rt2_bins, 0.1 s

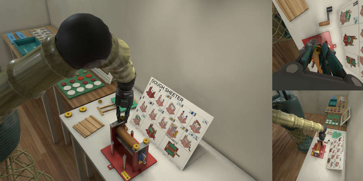R 641 -142 189, -8 0 -100, 92 -38 -7, 21. Base. Camera 341 -882 913, 36 73 -58, 91 -42 3

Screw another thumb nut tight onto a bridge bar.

0 127 128 128 123 127 86 220 128 128 128
